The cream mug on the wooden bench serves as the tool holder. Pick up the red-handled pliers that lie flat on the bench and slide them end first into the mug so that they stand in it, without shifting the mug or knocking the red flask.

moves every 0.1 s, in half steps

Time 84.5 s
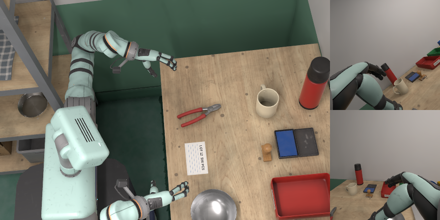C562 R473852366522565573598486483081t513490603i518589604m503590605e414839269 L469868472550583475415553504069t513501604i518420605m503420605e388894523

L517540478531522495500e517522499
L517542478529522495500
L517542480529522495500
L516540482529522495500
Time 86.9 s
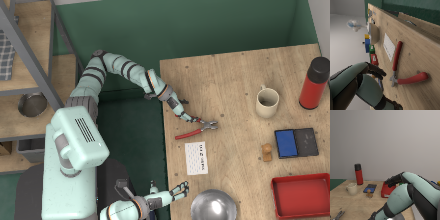C562 R473852366522565573598486483081t513490603i518589604m503590605e414839269 L488921460564574520465505594069t513501604i518420605m503420605e401914517

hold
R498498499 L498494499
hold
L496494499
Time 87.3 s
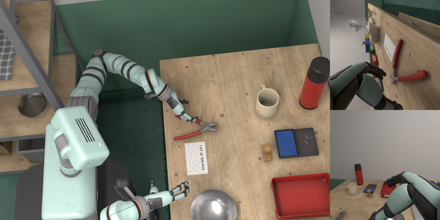C562 R473852366522565573598486483081t513490603i518589604m503590605e414839269 L488920460564574520465505594069t513501604i518420605m503420605e401914517

hold
hold
L498498499500502500500
L494496494500508500500t500505500i500495500m500494500
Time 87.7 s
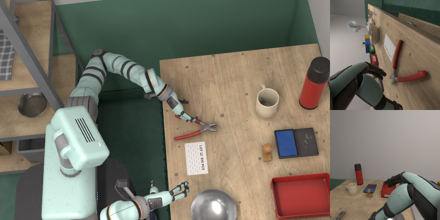C562 R473852366522565573598486483081t513490603i518589604m503590605e414839269 L488920460564574519467505594069t513502604i518420605m503420605e401913517

L488494486500514500500t500509499i500494500m500490500
L483490480500520500500i500494499
L480488477500526500500i500496499
L480488477500528500500i500497499
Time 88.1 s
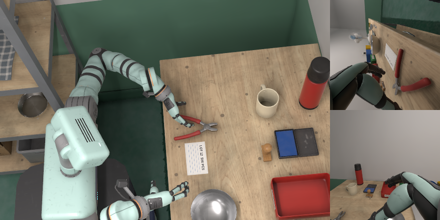C562 R473852366522565573598486483081t513490603i518589604m503590605e414839269 L484919455567574508483505598081t513510603i518412604m503411605e400912518

L480490477500528500500
L484492478500526500500
L487496481500522500500
L492506487500518500500e506514494
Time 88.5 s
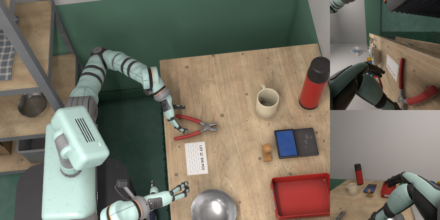C562 R473852366522565573598486483081t513490603i518589604m503590605e414839269 L481918451567574496501505600081t513510603i518411604m503411605e401911518

L495510490500512500500e505520491
L497506495500506500500e504510495
hold
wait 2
Lt500501500i500498500
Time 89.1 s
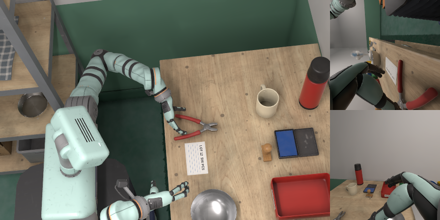C562 R473852366522565573598486483081t513490603i518589604m503590605e414839269 L481920450567574493506505600081t513510603i518411604m503411605e402913517

Lt500506498i500493497m500496498
Lt498513493i500486492m500489494
Lt499517489i500483488m500483489
Lt500515488i500484488m500483488
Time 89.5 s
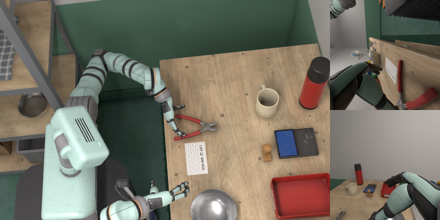C562 R473852366522565573598486483081t513490603i518589604m503590605e414839269 L481920450567574493505505600081t512525595i518397597m503398598e402913517

hold
Li500495495
Lt501502498i500498498m500498498
hold
L501506498t500496504i500506504m500505504
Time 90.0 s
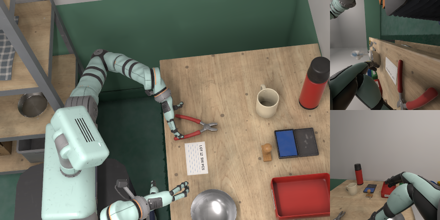C562 R473852366522565573598486483081t513490603i518589604m503590605e414839269 L481920450567574493505505600081t513531589i518390590m503389591e402913517

L504522499
L504534499i500505504m500505504
L503540499t500497502i500503503m500503503
L501538498t500493505i500503503m500505504
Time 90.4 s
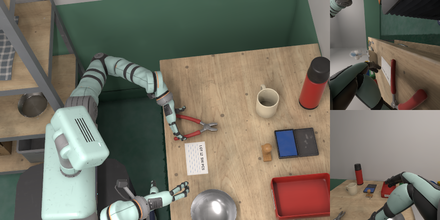C562 R473852366522565573598486483081t513490603i518589604m503590605e414839269 L482926450567574492506505600081t512527593i518396594m503395595e400918515

L498530499t500492506i500505504m500505504
L498518499t500495504i500506504m500506504
L498506499t501500500
Lt500500499
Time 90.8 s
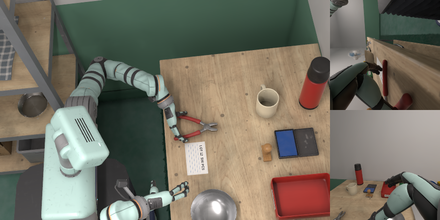C562 R473852366522565573598486483081t513490603i518589604m503590605e414839269 L482932450567574493506505600081t513520599i518402599m503401600e399921514

Lt500499500
Lt500496502i500505503m500506503
hold
Lt500496502i500505503m500505503
